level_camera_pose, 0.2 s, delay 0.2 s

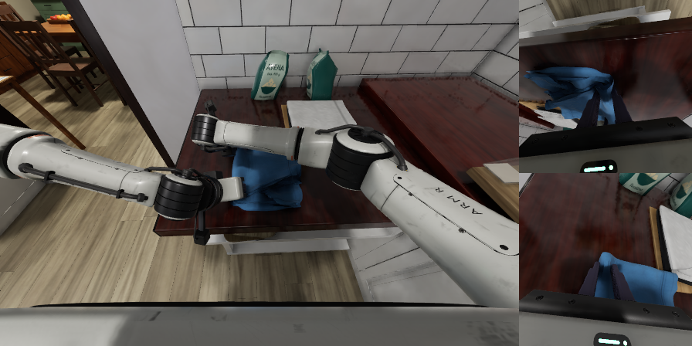R -68 440 469, 19 77 61, 97 -23 0, 28. L -68 441 290, 22 79 57, -96 27 1, 28. Base. Head 0 52. Camera 1320, 0 78 62, 100 0 0
R483610367519577561597477500028 L483610322522579557404527501028 B500500500 E500500

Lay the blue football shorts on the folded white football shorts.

R485610367522576562596473500017 L484610322531576557407538501016
